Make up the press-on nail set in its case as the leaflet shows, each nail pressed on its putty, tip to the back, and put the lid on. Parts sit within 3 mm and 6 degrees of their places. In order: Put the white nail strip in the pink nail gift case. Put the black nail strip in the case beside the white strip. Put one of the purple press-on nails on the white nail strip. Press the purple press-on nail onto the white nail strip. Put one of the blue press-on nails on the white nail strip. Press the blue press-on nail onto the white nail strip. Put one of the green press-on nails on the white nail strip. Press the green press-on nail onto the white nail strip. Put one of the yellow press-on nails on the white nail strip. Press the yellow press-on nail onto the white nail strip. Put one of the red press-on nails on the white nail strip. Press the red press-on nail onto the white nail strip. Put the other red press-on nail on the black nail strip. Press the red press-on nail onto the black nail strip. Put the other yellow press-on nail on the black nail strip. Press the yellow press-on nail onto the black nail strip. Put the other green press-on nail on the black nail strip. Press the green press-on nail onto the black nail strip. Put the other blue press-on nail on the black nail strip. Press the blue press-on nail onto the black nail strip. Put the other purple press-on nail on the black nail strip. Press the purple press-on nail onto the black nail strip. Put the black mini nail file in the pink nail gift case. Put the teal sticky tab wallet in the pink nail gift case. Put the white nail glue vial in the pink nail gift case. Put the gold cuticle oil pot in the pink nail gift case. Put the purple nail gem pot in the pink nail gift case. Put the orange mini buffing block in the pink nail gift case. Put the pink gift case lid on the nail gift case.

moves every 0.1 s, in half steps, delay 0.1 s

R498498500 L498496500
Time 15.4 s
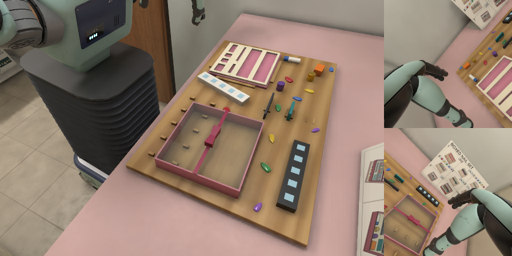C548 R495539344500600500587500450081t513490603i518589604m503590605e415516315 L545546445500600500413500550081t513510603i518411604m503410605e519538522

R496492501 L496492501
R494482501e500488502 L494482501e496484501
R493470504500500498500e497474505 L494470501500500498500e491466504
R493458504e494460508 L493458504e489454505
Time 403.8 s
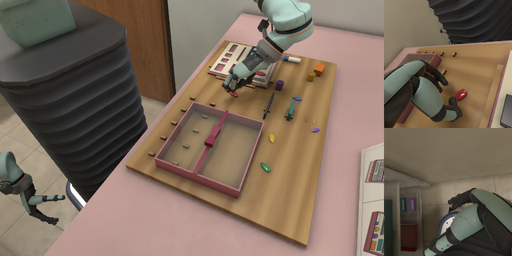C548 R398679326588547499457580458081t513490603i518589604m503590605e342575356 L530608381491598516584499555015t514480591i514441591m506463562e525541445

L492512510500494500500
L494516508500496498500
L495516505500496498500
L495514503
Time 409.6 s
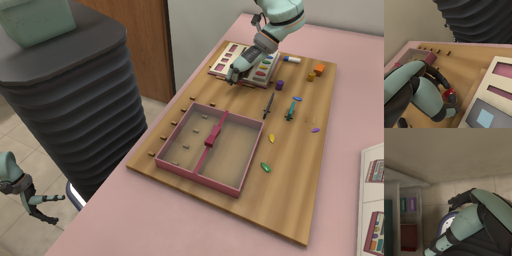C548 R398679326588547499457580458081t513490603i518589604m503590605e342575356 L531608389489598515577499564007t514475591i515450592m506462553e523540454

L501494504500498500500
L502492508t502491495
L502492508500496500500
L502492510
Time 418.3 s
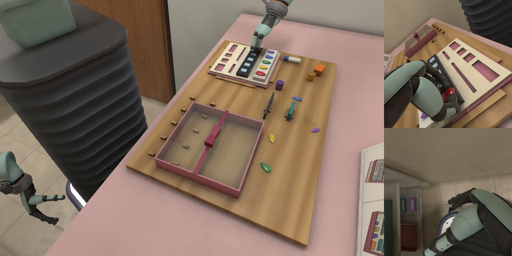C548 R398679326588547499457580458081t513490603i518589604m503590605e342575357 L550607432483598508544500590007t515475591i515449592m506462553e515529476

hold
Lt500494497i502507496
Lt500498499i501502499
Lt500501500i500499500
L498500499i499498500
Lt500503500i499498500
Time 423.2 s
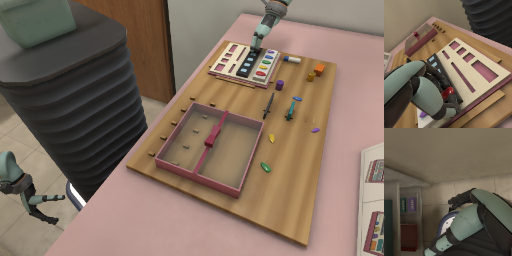C548 R398679326588547499457580458081t513490603i518589604m503590605e342575357 L550608432483598508542500591006t514475590i515449592m505464562e514529477

Lt500498500i500505500
Lt500501499i500501499
Lt500498499i500503498m500500499
Lt501496498i501504497m500500497
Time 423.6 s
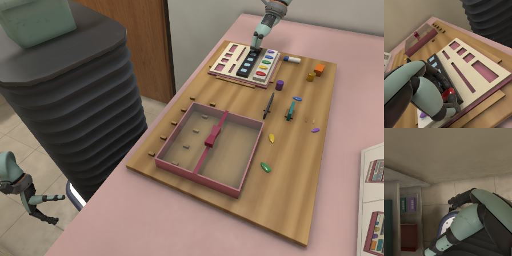C548 R398679326588547499457580458081t513490603i518589604m503590605e342575357 L550608432483598508542499591005t514475590i515451592m505464562e514530477

Lt501494498i501505498
Li501506498m500500497
Lt500496499i500504499m500500497
Lt500497499i500503499
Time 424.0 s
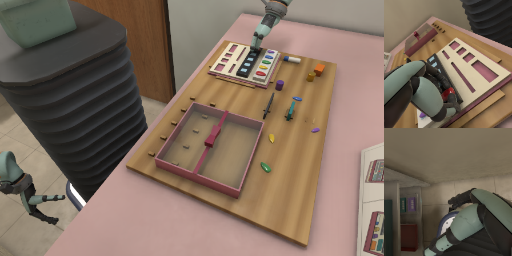C548 R398679326588547499457580458081t513490603i518589604m503590605e342575357 L550608432483598508542499591005t515475590i515451592m505464558e514530477

Lm500500498
Lm500499498
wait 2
L498496499
hold
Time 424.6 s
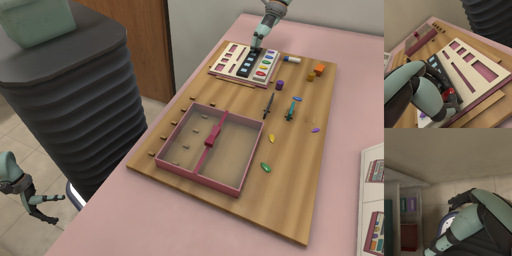C548 R398679326588547499457580458081t513490603i518589604m503590605e342575357 L550608432483598508542499591005t514475590i515451592m505463555e514529477

L500494498
L500492498
hold
L498494499
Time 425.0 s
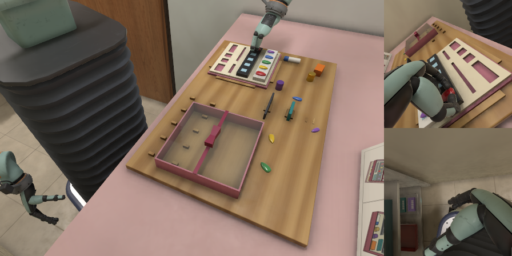C548 R398679326588547499457580458081t513490603i518589604m503590605e342575357 L550607432483598508542499591005t514475591i515451592m505463555e514529477

hold
hold
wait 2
L500496500
L500498500
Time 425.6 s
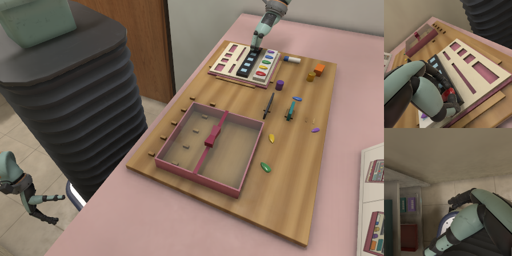C548 R398679326588547499457580458081t513490603i518589604m503590605e342575357 L550607432483598508542499591005t514475591i515451592m505463555e514529477

L500500500500502500500
L500500500
L500502498
hold
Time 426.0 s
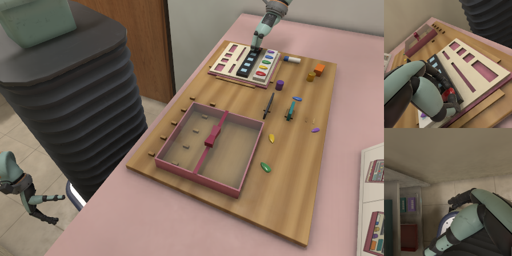C548 R398679326588547499457580458081t513490603i518589604m503590605e342575357 L550607432483598509543500590005t514475591i515451592m505463555e515530477

hold
hold
Lt500498499i500502499
Lt500501500i500501500
Li500499500
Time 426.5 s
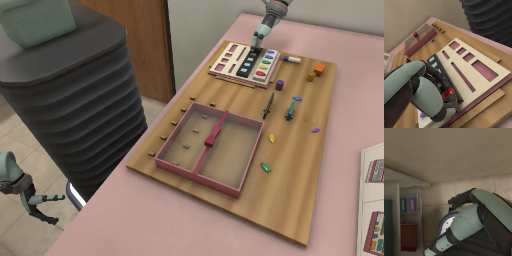C548 R398679326588547499457580458081t513490603i518589604m503590605e342575357 L550608432483598509543500590005t514475591i515451592m505463555e515530477

Lt500502500i500498500
Lt500503500i500497500
Lt500503500i500496500
Lt499507501i499492500m500500503
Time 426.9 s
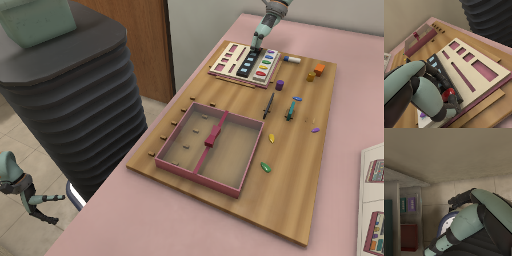C548 R398679326588547499457580458081t513490603i518589604m503590605e342575357 L550608432483598509543500590009t514477590i515449592m505463555e515530477

Lm500500505
Lt499505500m500500505
Lm500500504
L500498500
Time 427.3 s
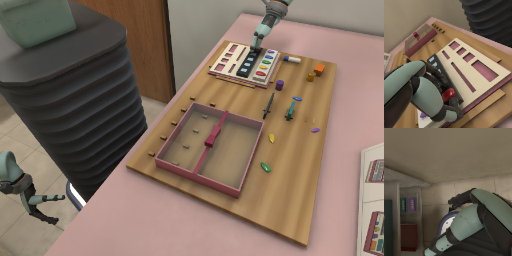C548 R398679326588547499457580458081t513490603i518589604m503590605e342575357 L550608432483598509543500590018t514483591i514442592m505463560e515530477

Lt500499500m500500502
Li500502500
Lt500496500i500504499m500500499
L498496499m500500497
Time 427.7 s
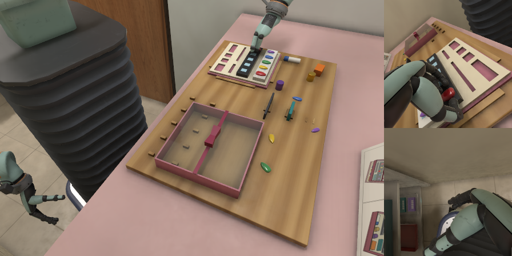C548 R398679326588547499457580458081t513490603i518589604m503590605e342575357 L550608432483598509543500590015t514481590i514444591m505463561e515530477

L498492499t500497499
L500484498t501499500i500497501m500500501
L500474500
L507474503m500500503
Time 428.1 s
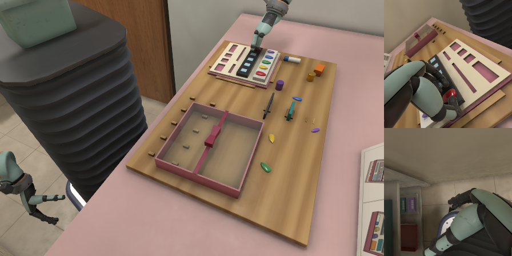C548 R398679326588547499457580458081t513490603i518589604m503590605e342575357 L551605432483598509543499590014t514479590i514443591m505463561e515528478

L515484505502500500500
L523492509
L525496511504500499500
L520496508
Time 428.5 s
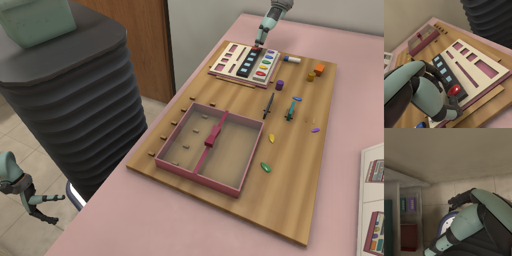C548 R398679326588547499457580458081t513490603i518589604m503590605e342575357 L555603434483598510543498590014t515479590i515442592m505463563e516528475

L509496502
hold
hold
hold
L495500503
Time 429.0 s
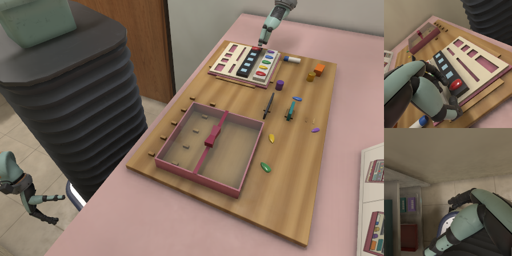C548 R398679326588547499457580458081t513490603i518589604m503590605e342575357 L556603434484598511543497590014t515479590i515442592m505463563e517528475

L489504507e496492507
L487506505
L489506505501500498500
L492508502
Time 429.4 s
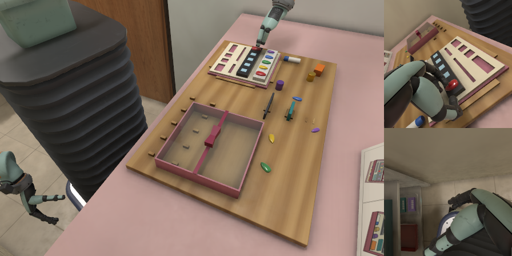C548 R398679326588547499457580458081t513490603i518589604m503590605e342575357 L555605436484598511543497590014t515479590i515442592m505463563e516527476

L496508501500500500500
L498508500
L500506498
L500506500
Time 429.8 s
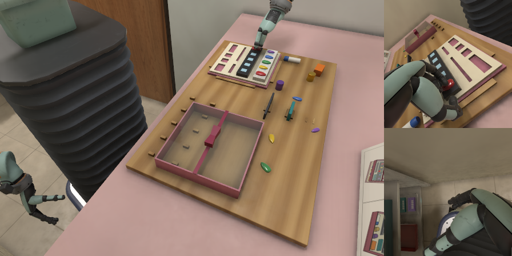C548 R398679326588547499457580458081t513490603i518589604m503590605e342575357 L554606436484598511543497590014t515479590i515442591m505463563e516529476

Li499499501
Li499499502
hold
L498502500i499498502
L498490500i499498503
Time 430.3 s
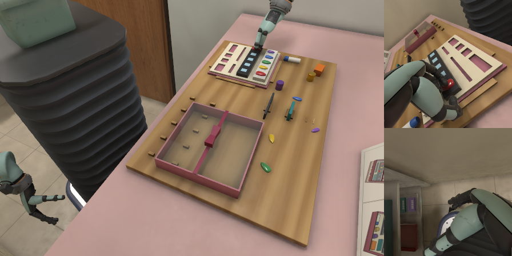C548 R398679326588547499457580458081t513490603i518589604m503590605e342575357 L554606436484598511543497590014t515479590i514443591m505463563e516529476

L500476500i499497503
L500470500i499499501
L498472499i500500499
L498482499
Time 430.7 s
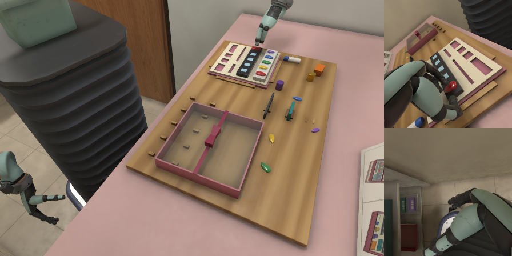C548 R398679326588547499457580458081t513490603i518589604m503590605e342575357 L554602436484598511543497590015t515479590i514441593m505463563e516525477

L498492499i500501499
hold
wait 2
Lt500502503i499497504
Lt500509510i498487511
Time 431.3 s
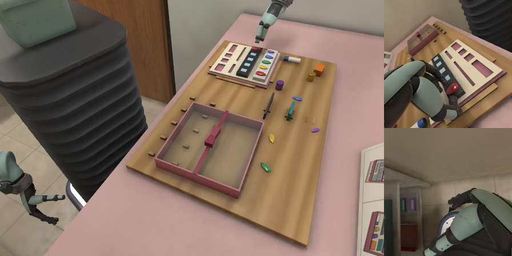C548 R398679326588547499457580458081t513490603i518589604m503590605e342575357 L554601436484598511543497590015t515480591i514441593m505463563e516525478

Lt500520514i499477513
Lt499526510i500477508
Lt499520503i501484500
Lt499511499
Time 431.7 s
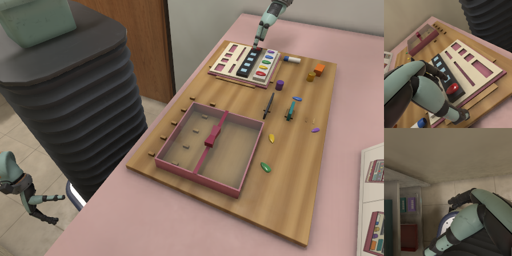C548 R398679326588547499457580458081t513490603i518589604m503590605e342575357 L554601436484598511543497590055t514506604i513414605m505463563e516525478

Lt499505499
Lt499503499
hold
hold
Lt500501500
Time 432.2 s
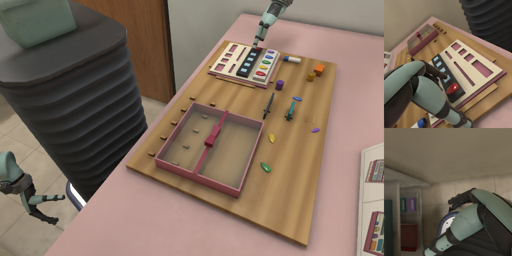C548 R398679326588547499457580458081t513490603i518589604m503590605e342575357 L554601436484598511543497590059t513510603i513415605m505463563e516525478

hold
hold
hold
L499488478500498498500t500498500i500501500
L497482451497496497500t500495501i500505500
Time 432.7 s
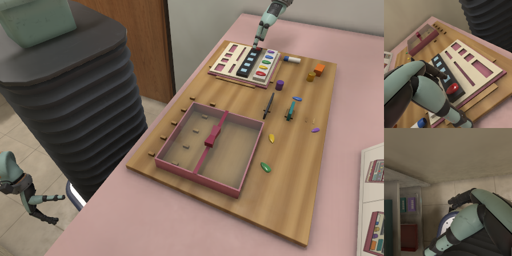C548 R398679326588547499457580458081t513490603i518589604m503590605e342575357 L554601436484598511543497590059t513511603i513415605m505463563e516524477

L497486425497492497500t500495501i500504500
L496492404497488497500t500492501i500501499
L497494390497488495500t500493501i500498499
L496496384496488493500t500494500i500497498
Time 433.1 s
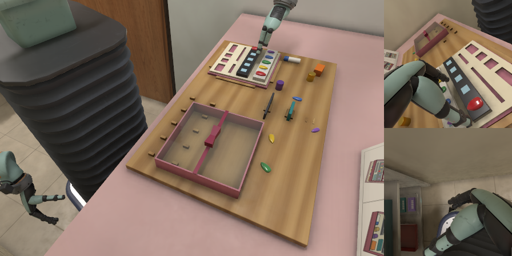C548 R398679326588547499457580458081t513490603i518589604m503590605e342575357 L554599418486599508536497593048t513503604i513423607m505463563e518527473

L495498382496486493500t500495500i500492498e519520459
L495496380494486493500t500496500e522520452
L495496380494486493500t500496500
L495496382496486493500t500496500
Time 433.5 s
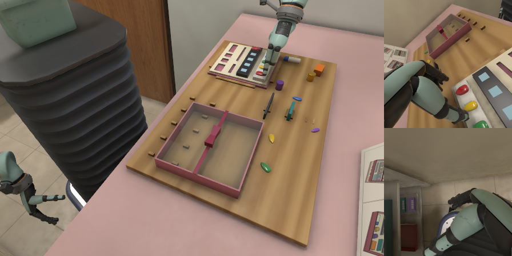C548 R398679326588547499457580458081t513490603i518589604m503590605e342575357 L553599389491599504526498597044t513497605i513418606m505463563e523532462

L495496382496486493500t500496500
L493496382496486493500t500496500i500497499
L493496382496488493500
L494496384498488492500t500497500
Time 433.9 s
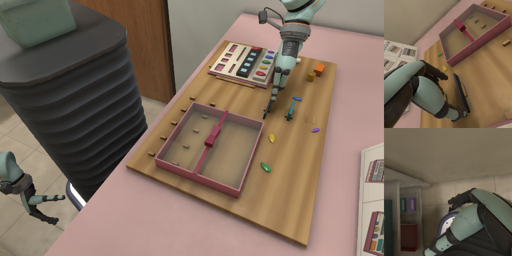C548 R398679326588547499457580458081t513490603i518589604m503590605e342575357 L552599363495600501516500599040t513492605i513417606m505463563e527536446

L496500394498488492500
L496504411496488493500t500498500
L496514439499492494500t500498500
L497520468499496496500
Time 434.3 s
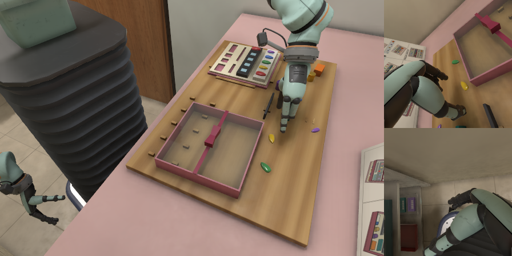C548 R398679326588547499457580458081t513490603i518589604m503590605e342575357 L552600344499600500509500600038t513491605i513417606m505463563e527540430

L499512488t500498500
L500502498t500498500
L498498500t500498500
Lt500498500
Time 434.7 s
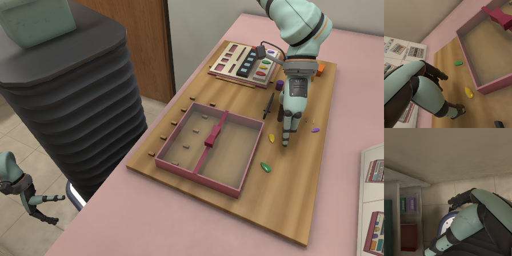C548 R398679326588547499457580458081t513490603i518589604m503590605e342575357 L552603342500600500508500600036t513488605i513417606m505463563e527541428

Lt500498500
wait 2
Lt500499500
Lt500499500
Lt500501500i500501500
Lt500497499i500505501m500500498
Lt500499500i500502500m500501500
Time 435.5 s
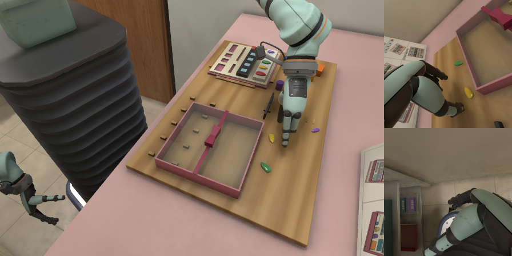C548 R398679326588547499457580458081t513490603i518589604m503590605e342575357 L552603342500600500508500600033t513486605i513419606m505463563e527541428

Lt500498500i500499499
Li500496498m500500501
L499496502t500498500i500496498
Lt500498500i500496498
Lt500497500i500496498
Li500492498
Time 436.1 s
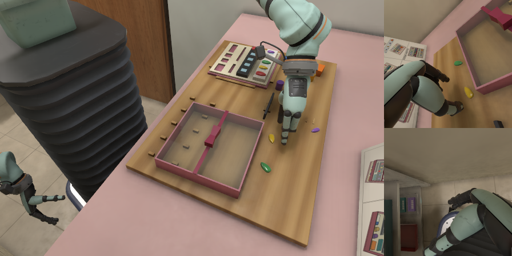C548 R398679326588547499457580458081t513490603i518589604m503590605e342575357 L552603342500600500508500600027t513483604i513423607m505463563e527541429

Lt500497500
hold
Lt500497500
hold
Lt500498500
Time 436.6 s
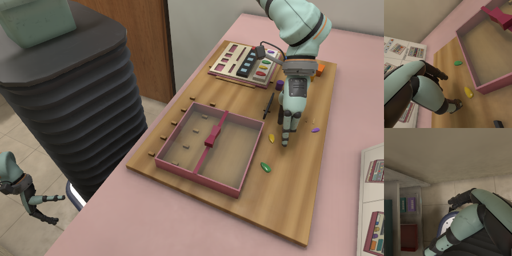C548 R398679326588547499457580458081t513490603i518589604m503590605e342575357 L552603342500600500508500600026t513478604i513417606m505463563e527541429

Lt500498500
hold
Lt500498500
Lt500498500
hold
Lt500498500
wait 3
Lt500499500
hold
hold
Lt499499500
Lt499503500
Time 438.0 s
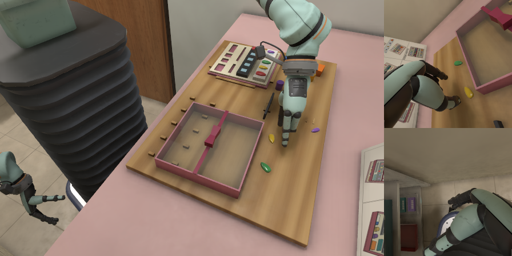C548 R398679326588547499457580458081t513490603i518589604m503590605e342575357 L552603342500600500508500600021t513474604i513416606m505463563e527541429

Lt500499499i500504501m500500499
Lt499500500i500501500
Lt500499500i500502499
Li500500499
Li499498498
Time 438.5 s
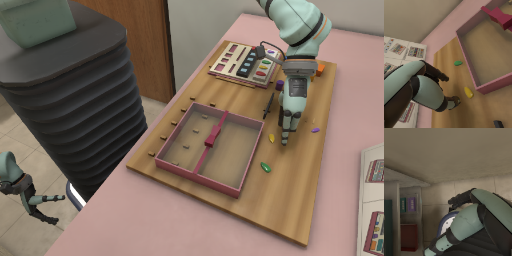C548 R398679326588547499457580458081t513490603i518589604m503590605e342575357 L552603342500600500508500600018t513474604i513423607m505463562e527541429

Lt500499500i499497498m500500501
Li500497498
Li500492498
Lt500498500
hold
Lt500498500
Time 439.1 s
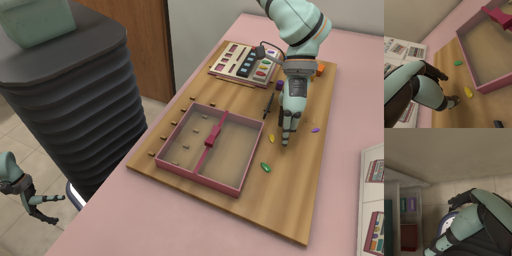C548 R398679326588547499457580458081t513490603i518589604m503590605e342575357 L552603342500600500508500600019t513472604i512417606m505463563e527541429

Lt500498500
hold
Lt500498500
hold
Lt500498500
Lt500499499i500503501m500500499
Lt500501500i500501500
Lt500500501i500502500
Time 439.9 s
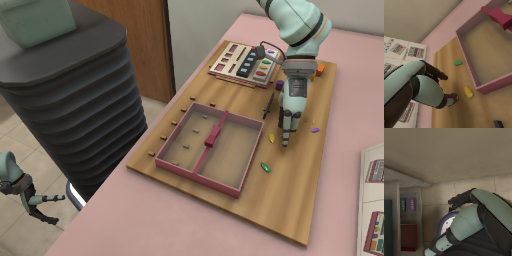C548 R398679326588547499457580458081t513490603i518589604m503590605e342575357 L552603342500600500508500600015t513468604i513419606m505463562e527541429

Lt500500501i500501499
Lt500499500i500499499
Li500497499m500500501
Li500497498
Li500494499
Lt500495498i500499500m500500498
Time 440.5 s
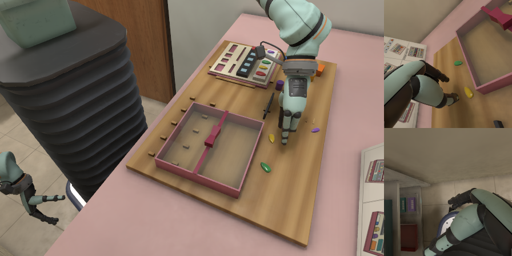C548 R398679326588547499457580458081t513490603i518589604m503590605e342575357 L552603342500600500508500600013t513468604i513422607m505463563e527541429

Lt499500500i500497498m500500499
Lt500501501i500499499
Lt500502501i500498499m500500501
Li500497498
